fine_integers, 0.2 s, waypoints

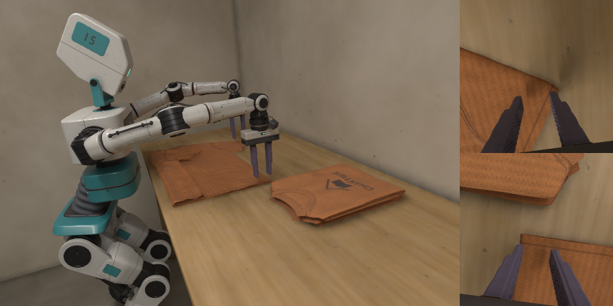R 620 -241 840, -1 -1 -100, -98 -21 1, 42. L 629 279 843, 0 0 -100, 98 20 0, 42. Base. Camera 382 -1265 1284, 12 94 -32, 98 -16 -10
62048,-24079,83955,24325,-19705,-26,4162,62926,27877,84254,19817,24349,-63,4211,0,0,0

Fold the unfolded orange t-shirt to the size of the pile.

62033,-24085,82855,24414,-19786,71,4162,62959,27971,83054,19785,24315,-38,4211,-7,7,2
